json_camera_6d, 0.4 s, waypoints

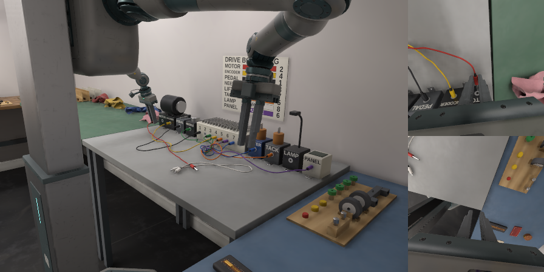R 118 18 827, -15 98 12, 76 19 -62, 22. L -299 -89 1778, 19 88 43, -66 -21 72, 13. Base. Camera 460, 0 -96 -28
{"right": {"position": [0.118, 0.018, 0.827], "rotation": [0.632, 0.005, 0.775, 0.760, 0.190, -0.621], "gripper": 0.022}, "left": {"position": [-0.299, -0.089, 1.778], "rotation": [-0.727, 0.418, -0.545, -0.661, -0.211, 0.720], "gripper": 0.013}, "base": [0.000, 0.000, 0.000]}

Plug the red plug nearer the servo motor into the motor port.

{"right": {"position": [0.118, 0.018, 0.827], "rotation": [0.628, 0.002, 0.778, 0.765, 0.182, -0.618], "gripper": 0.021}, "left": {"position": [-0.288, -0.090, 1.782], "rotation": [-0.722, 0.423, -0.547, -0.666, -0.212, 0.715], "gripper": 0.000}, "base": [0.000, 0.000, 0.000]}
